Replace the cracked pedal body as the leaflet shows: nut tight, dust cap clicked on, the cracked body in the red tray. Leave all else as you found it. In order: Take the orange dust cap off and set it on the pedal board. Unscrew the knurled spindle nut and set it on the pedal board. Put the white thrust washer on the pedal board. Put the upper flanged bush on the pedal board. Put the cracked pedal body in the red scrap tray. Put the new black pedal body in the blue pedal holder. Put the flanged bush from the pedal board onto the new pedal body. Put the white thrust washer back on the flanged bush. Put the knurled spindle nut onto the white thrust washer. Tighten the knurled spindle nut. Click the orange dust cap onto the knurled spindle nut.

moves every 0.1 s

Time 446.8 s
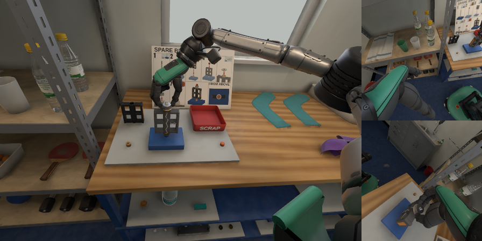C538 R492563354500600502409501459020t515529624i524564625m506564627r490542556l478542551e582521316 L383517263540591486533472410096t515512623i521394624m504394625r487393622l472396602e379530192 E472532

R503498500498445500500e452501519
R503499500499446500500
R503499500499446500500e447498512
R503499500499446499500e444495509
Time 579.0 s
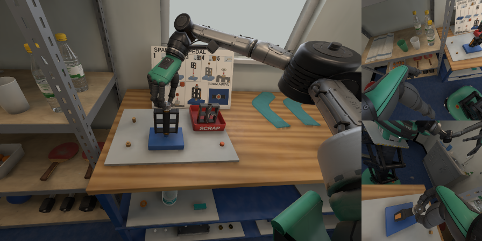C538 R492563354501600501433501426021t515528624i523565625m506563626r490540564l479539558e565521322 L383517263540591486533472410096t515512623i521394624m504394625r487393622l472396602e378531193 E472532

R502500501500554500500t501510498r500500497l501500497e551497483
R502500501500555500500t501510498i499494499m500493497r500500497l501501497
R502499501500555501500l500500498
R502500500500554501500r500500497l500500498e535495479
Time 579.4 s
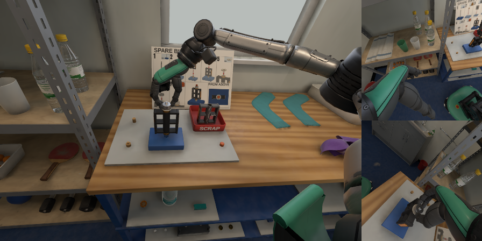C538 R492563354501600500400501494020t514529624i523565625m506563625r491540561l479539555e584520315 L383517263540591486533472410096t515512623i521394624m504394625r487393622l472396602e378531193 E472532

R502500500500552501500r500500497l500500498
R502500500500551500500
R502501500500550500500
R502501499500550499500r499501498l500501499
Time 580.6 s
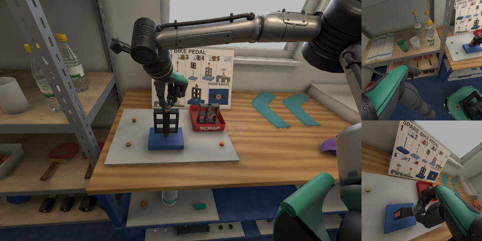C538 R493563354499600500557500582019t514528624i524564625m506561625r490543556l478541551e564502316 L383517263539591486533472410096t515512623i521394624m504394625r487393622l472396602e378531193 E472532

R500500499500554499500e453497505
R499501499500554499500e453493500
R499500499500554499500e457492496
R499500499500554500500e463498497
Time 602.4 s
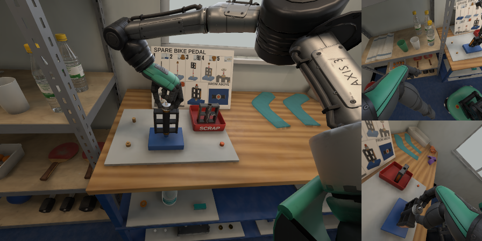C538 R492563353500600500600500502024t514525624i524565626m506563625r490543557l478541551e541501317 L383517263540591486533472410096t515512623i521394624m504394625r487393622l472396602e378531193 E472532

R500495500t500496500i500505500m500505500l500500501
R500491500t501497500i500506500m500507500r500498503
R500486499m500506500r500499503l501498505e499491495
R500483499t501500500r500497504l500499503e497486492
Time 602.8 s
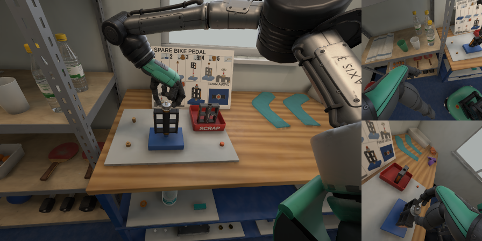C538 R492561353500600500600500503033t514522624i524571626m506570626r490542558l478541552e541499316 L383517263540591486533472410096t515512623i521394624m504394625r487393622l472396602e378531193 E472532

R500484500r500499506e497487492
R500489500i499499499l500500502
hold
Rr500500502
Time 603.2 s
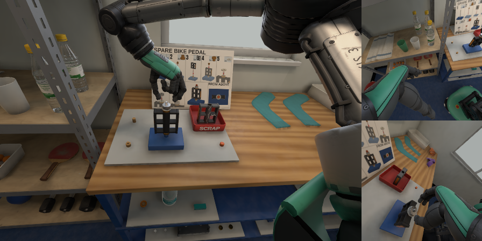C538 R492555353500600500600500503034t515522624i523571625m506572625r490540565l478540557e540496314 L383517263540591486533472410096t515512623i521394624m504394625r487393622l472396602e378531193 E472532

Rl500500502
hold
Rt500498500i500504501m500498499
Rt500489502i498514503m499485490
Rt500476501i496526501m499473471
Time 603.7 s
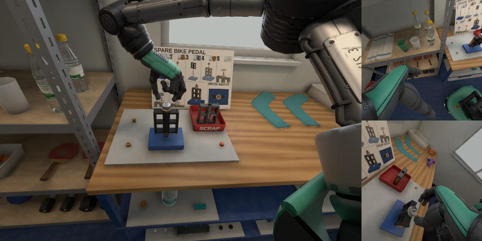C538 R492555353500600500600500503036t515521625i523574626m506570624r490540566l478540559e540496314 L383517263540591486533472410096t515512623i521394624m504394625r487393622l472396602e378531193 E472532

Rt500471498i495528497m500478460l501500501
Rt501478497i494519496m501489464
Rm501500481
Rt500495499m500500492
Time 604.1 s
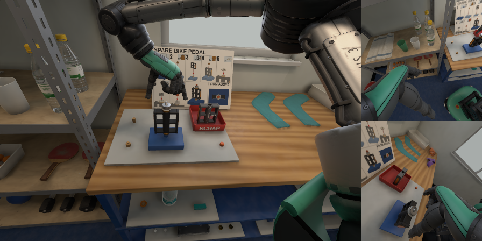C538 R492555353500600500600500503071t515489623i516606624m506544577r490540566l479539559e540496314 L383517263540591486533472410096t515512623i521394624m504394625r487393622l472396602e378531193 E472532

Rm500500497
Rt500501500i500498500
R501500501500496500500t500507502i500493502
R501500501500489500500t500513501i500489501
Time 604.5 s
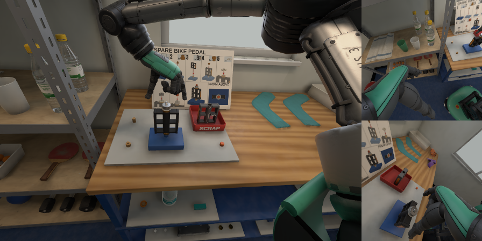C538 R492556353500600500600500507066t515492624i515601625m506544575r490540566l479539559e540496314 L383517263540591486533472410096t515512623i521394624m504394625r487393622l472396602e378531193 E472532

R502500501500473500500t500514501i500485501
R501499501500457501500i500488500e528489495
R501499501500447501500i500495500
R501499500500445501500t500503498i500495500e544494494
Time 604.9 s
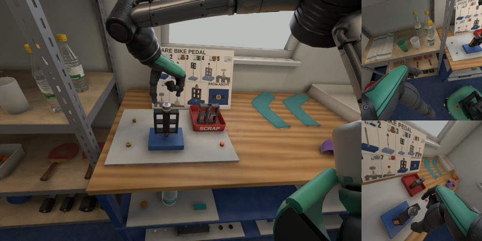C538 R492556354500600500577500563046t515504625i516587625m506544575r490540566l479539559e550493312 L383517263540591486533472410096t515512623i521394624m504394625r487393622l472396602e378531193 E472532

R501500500500444500500t500498500i500498500
R501500500500444500500t500504500i500493500m500500498r500500499l500500499e554516499
R501500501500444501500i500498500m500499500r499500500l500499500
R501500501500445502500t500503500
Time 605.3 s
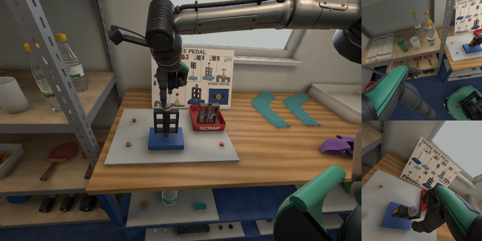C538 R493555354501600500509500600040t515508625i516582625m506543574r490540566l479539559e571497311 L383517262540591486533472410096t515512623i521394624m504394625r487393622l472396602e378531193 E472532

R500499500500445502500t500499500m500500501e549527492
R500499500500445501500t500503500i500496500m500500499r500500499
R500499500500445501500t499500500i500501500m500501500r501500500
R501500501499446501500t500501500i499500500
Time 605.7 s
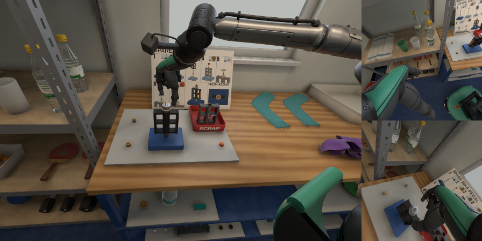C538 R492555354501600500443500582038t515509625i516581625m506543574r490540566l479539559e588509309 L383517263540591487533472410096t515512623i521394624m504394625r487393622l472396602e378531193 E472532

R501500502499448502500t500502500i500503500
R500499502499449502500t500502500i500501500e502521506
R500499501499448501500
R500500500499446501500
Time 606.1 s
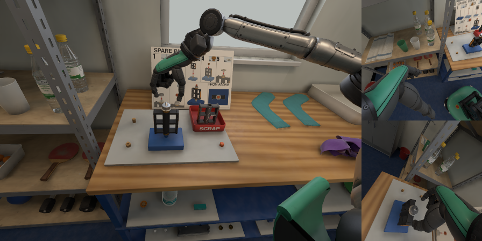C538 R493556354501600501401501513038t515510625i515583625m506544574r491540566l479539559e589517311 L383517263539591486533472410096t515512623i521394624m504394625r487393622l472396602e378531193 E472532

R499500500499445501500
R499500500498444501500
R499499498504455503500
R500500496514477509500
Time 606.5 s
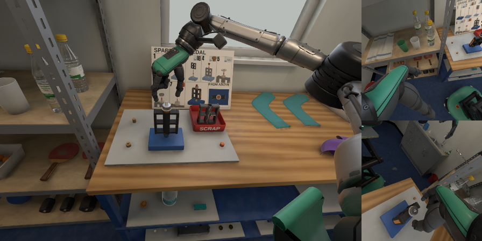C538 R492556354497600506415500448038t515510625i515583625m506544574r491540566l479539559e578520317 L383517263540591486533472410096t515512623i521394624m504394625r487393622l472396602e379531192 E472532

R503501495522494513500
R506501494524500516500
R505501494525500516500
R503502496525500516500
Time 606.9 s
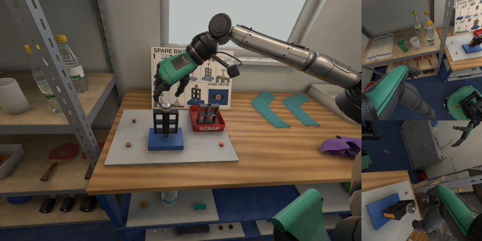C538 R493556354478591535416501446038t515510625i515583625m506544574r491540566l479539559e592525311 L383517263539591486533472410096t515512623i521394624m504394625r487393622l472396602e378531193 E472532

R501503496524500516500
R502503496524500516500
R502502497519500513500
R502501498509501508500
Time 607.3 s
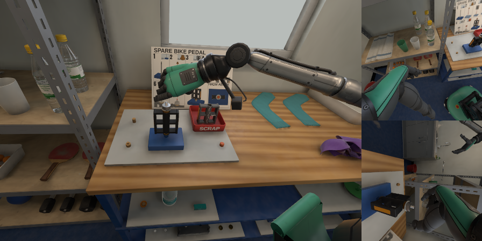C538 R493556353460567563415500447038t515510625i515583625m506544574r491540566l479539559e604531300 L383517263540591486533472410096t515512623i521394624m504394625r487393622l472396602e378531193 E472532

R500500500502500503500
R499500501500499500500
hold
R500500500500500499500
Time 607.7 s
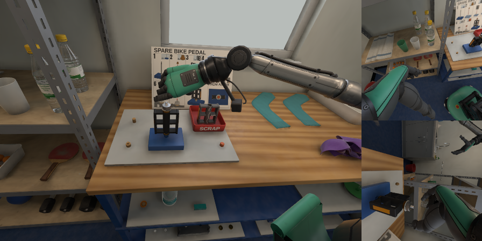C538 R493556353460566563416500446038t515510625i515583625m506544574r491540566l479539559e605531299 L383517263540591486533472410096t515512623i521394624m504394625r487393622l472396602e378531193 E472532

hold
hold
hold
R500506499t500504500i500495500
R499512499
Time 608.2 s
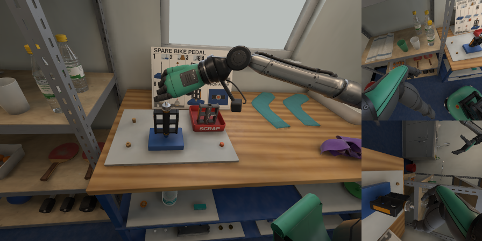C538 R493557353460566563416500446037t515511625i515582625m506544574r491540566l479539559e605531299 L383517263540591486533472410096t515512623i521394624m504394625r487393622l472396602e378531193 E472532

R499517499t500504500i500495500
R500517499t500504500i500495500
R500513499i500495500
R500507500t500504500i500495500
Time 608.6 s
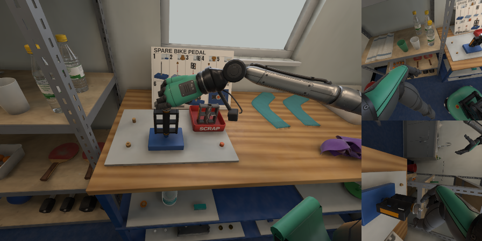C538 R492563353460566563416500446028t515516625i515575626m506544574r491540566l479539559e605532299 L383517263540591486533472410096t515512623i521394624m504394625r487393622l472396602e378531193 E472532

Rt500504500i500495500
Rt500505500i500495500
Rt500505500i500495500
Rt500505500i500495500
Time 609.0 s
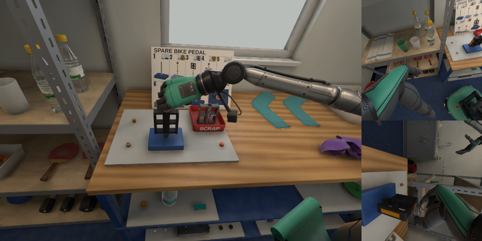C538 R492564353460566563416500446020t515521625i516569626m506544574r491540566l479539559e605532299 L383517263540591486533472410096t515512623i521394624m504394625r487393622l472396602e378531193 E472532

Rt500505500i500495500
Rt500505500i500494500
Rt500505500i500499500
Rt500501499i500497499
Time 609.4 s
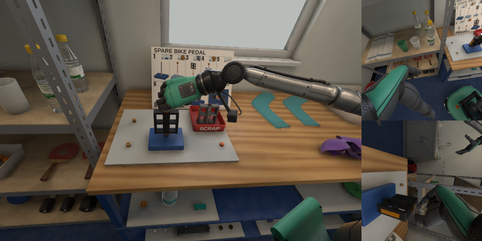C538 R492564353460566563416500446014t515526625i515566626m506544574r491540566l479539559e605532299 L383517263540591486533472410096t515512623i521394624m504394625r487393622l472396602e378531193 E472532

R501500500t502519494i503479493m500500498r499500499l500501499
Rt504537484i507463482m500500497r500500497l501500498
Rt506547474i510453470m500500497r500500497l501500497
Rm500500497r500500497l501500497
Rt507547474m500500497r500500497
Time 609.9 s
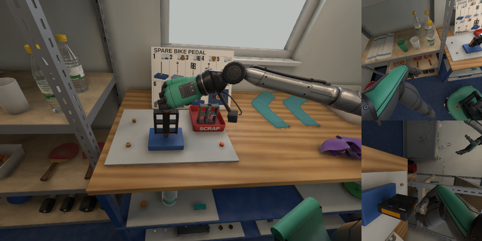C538 R493564353460566563416500446009t515530623i515565625m506544570r490540562l479539556e605532299 L383517263539591486533472410096t515512623i521394624m504394625r487393622l472396602e378531193 E472532

Rt506545475m500500497r500500497l500500498
Rt506543476i511452470m500500497r500500497l500500498
hold
Rm500500497r500501497l500501498
hold
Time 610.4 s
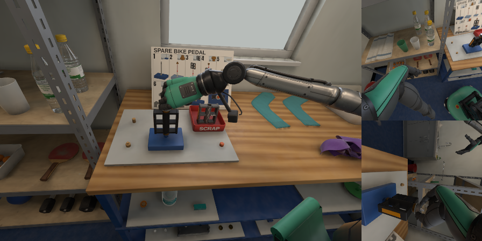C538 R493564353460566563416500446009t516531623i515565625m506544566r491540558l479540553e605532299 L383517263539591486533472410096t515512623i521394624m504394625r487393622l472396602e378531193 E472532

Rm500500497l500501498
R498500499500505500500r499501499
R497500499500511500500
R497500499500514500500
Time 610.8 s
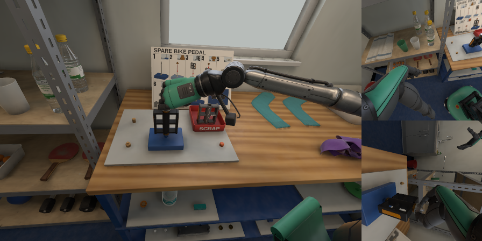C538 R492564353466566567411500455009t515530623i515565625m506544564r490541557l478540552e605532299 L383517263539591486533472410096t515512623i521394624m504394625r487393622l472396602e378531193 E472532

R497500499500514500500t506543476m500501499r500501499l500501499
R497500500500514500500
R497500500500513500500
R498499500501513500500
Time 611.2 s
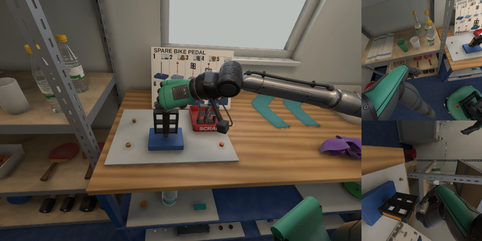C538 R492564352477566571405500470010t514530623i515564625m507545563r490542556l478541551e604532300 L383517263539591486533472410096t515512623i521394624m504394625r487393622l472396602e378531193 E472532

R498499501501512500500e496495506
R498500501500509500500
R499500501500506500500
R499500502500504500500
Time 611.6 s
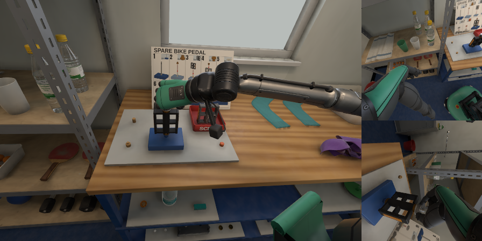C538 R492564352486566574402500482010t513530623i515564624m507545563r490542556l478541551e603531301 L383517263539591486533472410096t515512623i521394624m504394625r487393622l472396602e378531193 E472532

R499500502500504500500
R499499502500504499500t509544475i510454472r500501500
R499499502501504499500
R499500502501504500500
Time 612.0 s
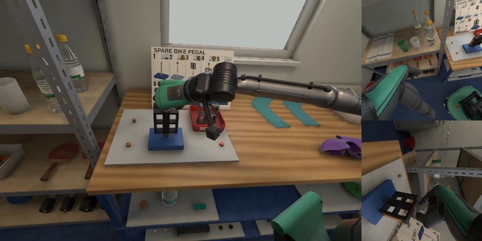C538 R492564352490566574401500486010t514530624i516564624m507545563r490543556l478541551e602531302 L383517263539591486533472410096t515512623i521394624m504394625r487393622l472396602e378531193 E472532

R499500502500504500500
R500500502500504500500
R500500502500504499500
R499500502500504499500
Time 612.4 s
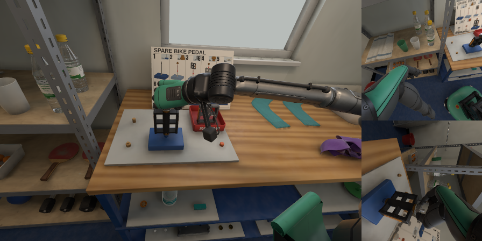C538 R492564352493566575400500490010t514530624i516564624m507545563r490543556l478541551e602530303 L383517263539591486533472410096t515512623i521394624m504394625r487393622l472396602e378531193 E472532

R499500502500504500500
R500500502500504500500
R500500502500504499500
R499500502501504499500
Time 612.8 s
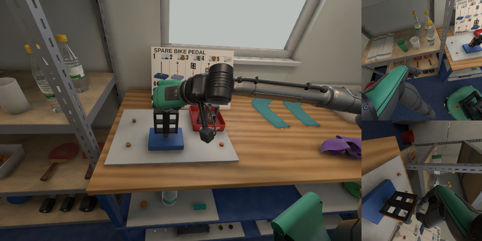C538 R492564352496566575400500494010t513530624i516564624m507545563r490543556l478541551e601530304 L383517263539591486533472410096t515512623i521394624m504394625r487393622l472396602e378531193 E472532

R500500502501504500500
R500500502500504500500
R500500503500505499500
R499500503500507499500t510545475
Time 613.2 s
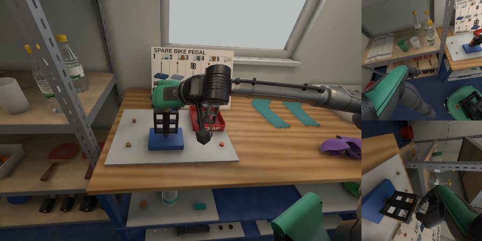C538 R492564352499566575400500499009t513530624i516564624m507545563r490543556l478541551e600530305 L383517263539591487533472410096t515512623i521394624m504394625r487393622l472396602e378531193 E472532

R500500500500500500500
hold
hold
hold
hold
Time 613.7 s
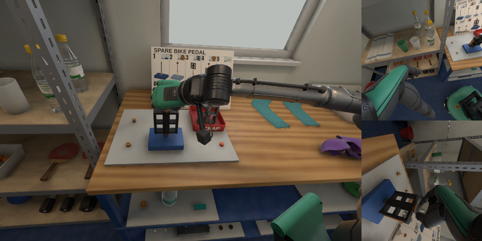C538 R492564352498566575400500497009t514530624i516564624m507545563r490543556l478541551e600530304 L383517263539591486533472410096t515512623i521394624m504394625r487393622l472396602e378531193 E472532

R500500501
R499500502500504500500
R499500503500508499500
R498500504500511499500
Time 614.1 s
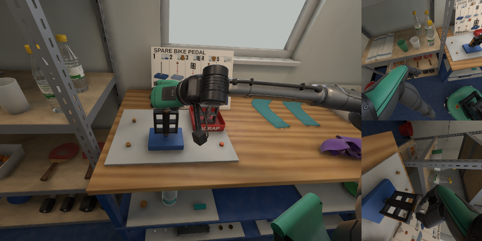C538 R492564352503566575400500504009t514530624i516564624m507545563r490543556l478541551e598530306 L383517263539591487533472410096t515512623i521394624m504394625r487393622l472396602e378531193 E472532

R498501504500512500500
R500500501500499500500
Rt511546474i510455473
hold
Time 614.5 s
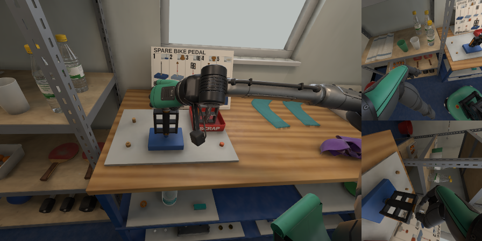C538 R491564352503566575400500504010t515530624i516563624m507545563r490543556l478541551e598530306 L383517263539591486533472410096t515512623i521394624m504394625r487393622l472396602e378531193 E472532

hold
hold
hold
R500500501500501501500t508541479i508461479
R500500501500502501500t504518494i503482494
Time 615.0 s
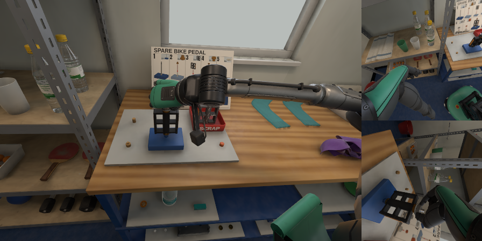C538 R491564352503566575400500504010t515530624i515563624m507545563r490543556l478541551e598530306 L383517263539591486533472410096t515512623i521394624m504394625r487393622l472396602e378531193 E472532

Rt500499500i500501500
R500499501500500499500
R501497501t501499500i500502500
R501495500i500502500
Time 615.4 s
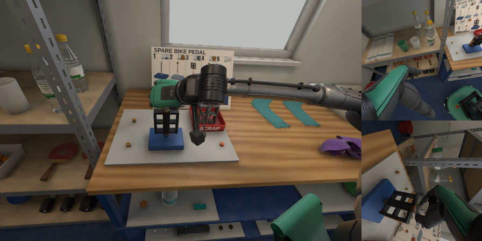C538 R491563352503566575400500504014t515526624i516566625m507545563r490543556l478541551e598530306 L383517263540591486533472410096t515512623i521394624m504394625r487393622l472396602e378531193 E472532

R500490500t500497499i500504500m500500501
R500485500t500489500i499512501m500499505r500498504l500499501
R500483500t500490500m500499506r500499504l501498505
R500485500t500494500i499506500m500500506r500500505l500499504
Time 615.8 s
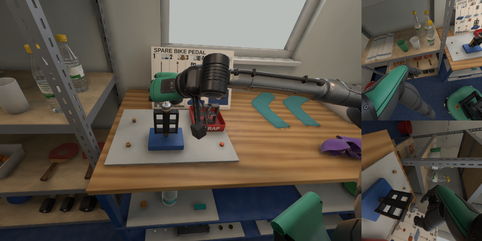C538 R492558352503566575400500504027t515518624i515577626m507544567r490541559l478540553e598528306 L383517263540591486533472410096t515512623i521394624m504394625r487393622l472396602e378531193 E472532

R500491499t500499500i500499500m500500506r500499505l501499506
Rm500499505r500499505
R500499500r500499503l500500504
Rr500500502l500500502
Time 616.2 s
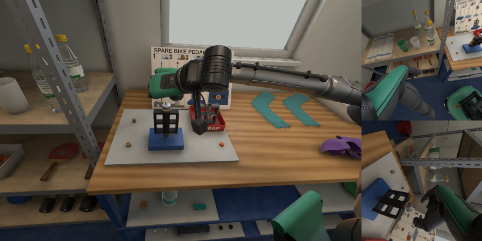C538 R492556352504566575400500505028t515517624i515576625m507544573r490540565l479539558e597528306 L383517263540591486533472410096t515512623i521394624m504394625r487393622l472396602e378531193 E472532

R500500501
R499500505
R498501508
R499501507501501501500
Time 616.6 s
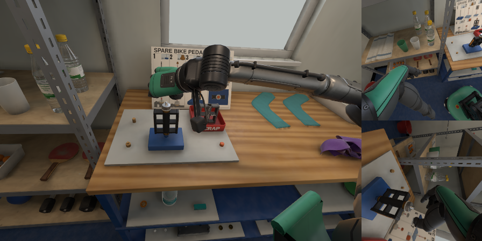C538 R491556354504566575400500505028t515517624i515576626m507543574r490540566l479539560e597528307 L383517263539591486533472410096t515512623i521394624m504394625r487393622l472396602e378531193 E472532

hold
R500500501
hold
R500500500500499499500
